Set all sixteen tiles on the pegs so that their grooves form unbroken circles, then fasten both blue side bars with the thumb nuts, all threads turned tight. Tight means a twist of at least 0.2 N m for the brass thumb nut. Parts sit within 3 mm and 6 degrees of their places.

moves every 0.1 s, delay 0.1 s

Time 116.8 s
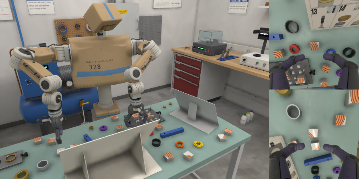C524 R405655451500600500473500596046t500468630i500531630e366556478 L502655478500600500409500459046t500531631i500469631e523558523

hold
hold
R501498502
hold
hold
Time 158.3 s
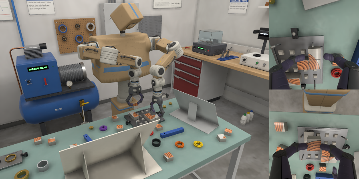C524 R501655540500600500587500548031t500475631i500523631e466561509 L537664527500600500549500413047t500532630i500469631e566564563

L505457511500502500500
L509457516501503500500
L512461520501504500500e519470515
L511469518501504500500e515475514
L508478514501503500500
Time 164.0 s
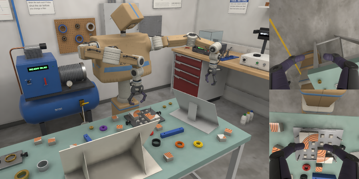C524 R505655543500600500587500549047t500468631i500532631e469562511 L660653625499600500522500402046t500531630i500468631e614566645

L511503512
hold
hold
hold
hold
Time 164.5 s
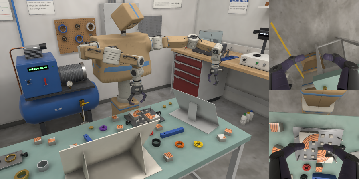C524 R505655543500600500587500549047t500468631i500532631e469562511 L665655629500600500520500402046t500531630i500468631e614567643

hold
L497498500
L495498499
hold
hold
hold
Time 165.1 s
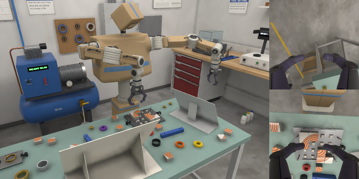C524 R505655543500600500587500549047t500468631i500532631e469562511 L664655629500600500520500402046t500531630i500468631e614567644

B500501498
B500502492
B499503482
B499505471
B498507460
B498508450
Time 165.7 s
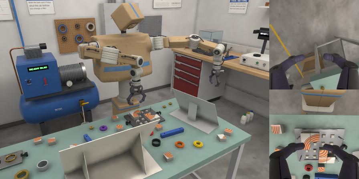C524 R502655542500600500590500543047t500468631i500532631e463562514 L667655617500600500514500401046t500531630i500468631e619567633

B498509441
B498511434
B498512429
B497513424
B497513421
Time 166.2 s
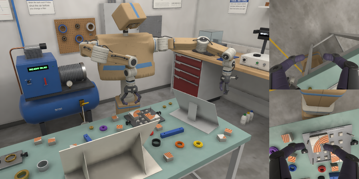C524 R492655542500600500598500521047t500468631i500532631e446562524 L670655576500600500490500401046t500531630i500468631e627567601

B498513420
B498513422
R499499501 L498498501500500500500 B497513423
B497513425
B498512432
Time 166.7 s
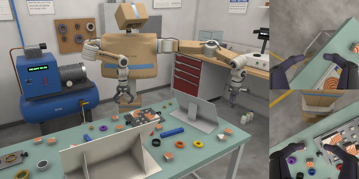C524 R480655545500600500600500492047t500468631i500532631e431562541 L659655526500600500462500408046t500531630i500468631e626567563

B498510438
B498508448
B499507457
B499506467
B499504477
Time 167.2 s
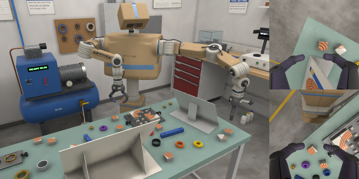C524 R472655549500600500596500472047t500468631i500532631e423562553 L644655494500600500444500417046t500531630i500468631e620567539

B499502489
hold
hold
hold
hold
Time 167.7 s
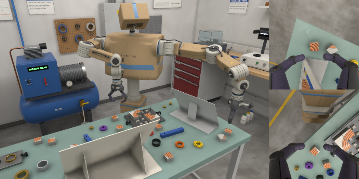C524 R471655549500600500595500469047t500468631i500532631e423562555 L642655490500600500442500419046t500531630i500468631e619567536

hold
hold
L498511503
L498525503
L498528503
L498525503
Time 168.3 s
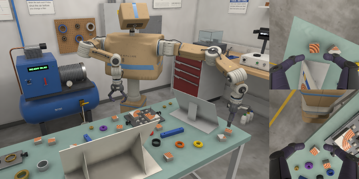C524 R471655549500600500595500469047t500468631i500532631e423562555 L641664490500600500442500419046t500531630i500468631e618571535

L498519502
L499514502
L499510502
L499507502
L499504502
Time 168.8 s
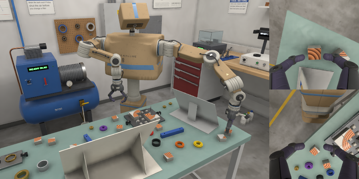C524 R471655549500600500595500469047t500468631i500532631e423562555 L641673490500600500442500419046t500531630i500468631e616575533

L499503502
hold
hold
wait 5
L498497502
hold
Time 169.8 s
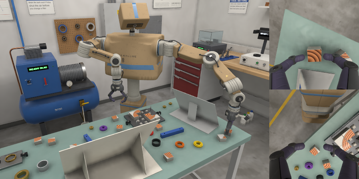C524 R471655549500600500595500469047t500468631i500532631e423562555 L641674490500600500442500419046t500531630i500468631e615576533

hold
L499498502
hold
Lt500497500i500505500
hold
Lt500494500i500505500
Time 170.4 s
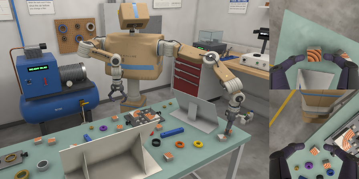C524 R471655549500600500595500469047t500468631i500532631e423562555 L641674490500600500442500419043t500530630i500471631e615576533

Lt500494500i500505500
Li500505500
Li500505500
Lt500503499i500501500
Lt500500498i500504498
R497499500500498500500 L498497502t500499498i500505498
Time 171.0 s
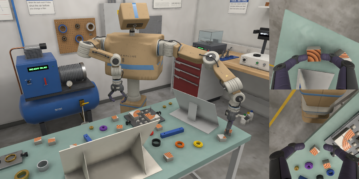C524 R471655549500600500595500469047t500468631i500532631e423562555 L641674490500600500442500419032t500525630i500477631e615576533

R486499495500486500500 L498492502t500496499i500506498
R471499489500471500500 L499484502i500507498
R457499482500457500500 L498473502t500495498
R448499477499447500500 L494464500500502499500t500494498i500509497
R447498477499446500500e470483511 L480461491500509500500t500493497i500510496
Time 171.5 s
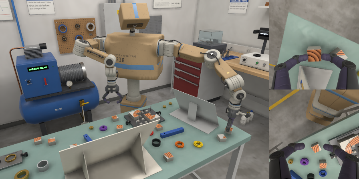C524 R457655543500600500598500517047t500468631i500532631e410558557 L641666490500600499441500419031t500525630i500477631e618571536

R449498478500447500500 L466461481501517500500i500511495
R460499483500457500500 L455471474501523500500
R471499487499468500500 L448482471501526500500
R484498494499483501500 L441489475501529500500
L439493485500531500500
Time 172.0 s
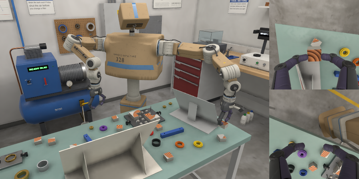C524 R436655532501600500558500581047t500468631i500532631e401553561 L620652477500600500416500446031t500525630i500477631e609563526

R500499502500499500500 L438495499500531500500
L437497511500530501500
L438499522500529501500
L439500529500528501500
L441500532500527501500
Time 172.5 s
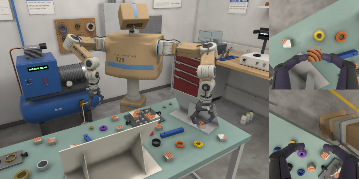C524 R436655532500600500556500583047t500468631i500532631e401553561 L587651479501600500400501499031t500525630i500477631e607561525

L442501533501527501500
L443501532501526501500
L442501531501526501500
L442501532501526501500
L442501532501526501500
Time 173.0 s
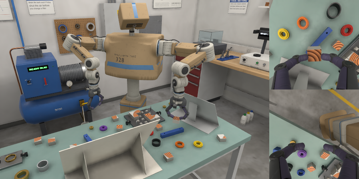C524 R436655532500600500556500583047t500468631i500532631e401553561 L556653495501600499412501548031t500525630i500477631e595560518

L443502532501526500500e455497482
L441501532501527500500
R499498502 L442501531501527501500
L443501531501527501500
L445501531500526501500
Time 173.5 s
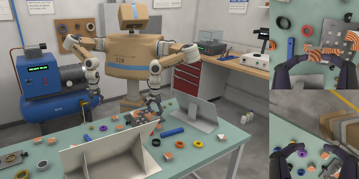C524 R435655532500600500556500583047t500468631i500532631e401553561 L525654510501600500446500584031t500525630i500477631e568560510

L448500529500524501500
L459500522500519500500
L470500517500514500500
L485499510500507501500
L496499504
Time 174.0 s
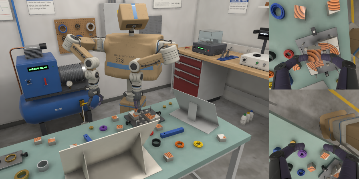C524 R435655532500600500556500583047t500468631i500532631e401553561 L502655522501600500479500598031t500525630i500477631e547561511

hold
hold
hold
hold
L501499501
L502499501
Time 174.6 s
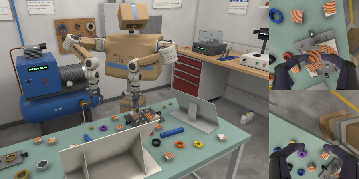C524 R435655532500600500556500583047t500468631i500532631e401553561 L502655522500600500480500598031t500525630i500477631e547561511

hold
hold
hold
B501500504
B502498517
B504497534
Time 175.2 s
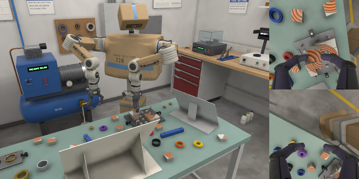C524 R436655531500600500556500583047t500468631i500532631e402553559 L503655522500600500479500598031t500525630i500477631e549561511

B507496550
B509495559
L501499500 B509494563
B508494562
L500498502 B507495553
